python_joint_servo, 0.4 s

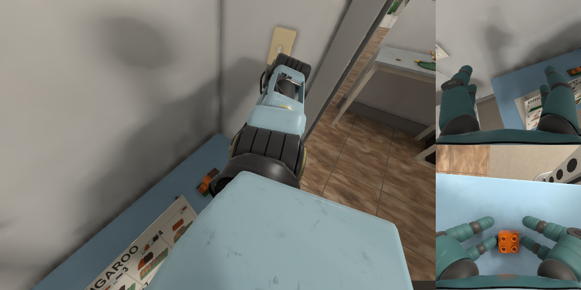R joints -6 96 -70 108 83 -37 -64, 67 -455 10, -39 8 -92, 21 98 0, 37, tips 19 -27 111, 19 27 111, -19 27 112, -19 -27 111. L joints 12 37 25 141 -104 97 -93, 423 237 438, 63 -52 -58, -63 -78 1, 112, tips 19 66 131, 19 -66 131, -19 -66 131, -19 66 131. Torso joints 757. Base. Head -67 50. Camera 82 -72 713, 25 -59 -76, -92 -39 0
right.servo_j([-0.106, 1.678, -1.219, 1.892, 1.445, -0.641, -1.116])
right.gripper.move(0.037)
right.move_thumb(0.019, -0.027, 0.111)
right.move_index(0.019, 0.027, 0.111)
right.move_middle(-0.019, 0.027, 0.112)
right.move_ring(-0.019, -0.027, 0.111)
left.servo_j([0.204, 0.640, 0.434, 2.457, -1.812, 1.695, -1.619])
left.gripper.move(0.112)
left.move_thumb(0.019, 0.066, 0.131)
left.move_index(0.019, -0.066, 0.131)
left.move_middle(-0.019, -0.066, 0.131)
left.move_ring(-0.019, 0.066, 0.131)
torso.move(0.757)
base.move(0.000, 0.000, 0.000)
head.move(-1.165, 0.869)

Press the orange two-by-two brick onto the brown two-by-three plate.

right.servo_j([-0.108, 1.668, -1.219, 1.885, 1.433, -0.640, -1.107])
right.move_thumb(0.019, -0.026, 0.110)
right.move_index(0.019, 0.026, 0.110)
right.move_middle(-0.019, 0.025, 0.111)
right.move_ring(-0.019, -0.025, 0.110)
head.move(-1.162, 0.869)
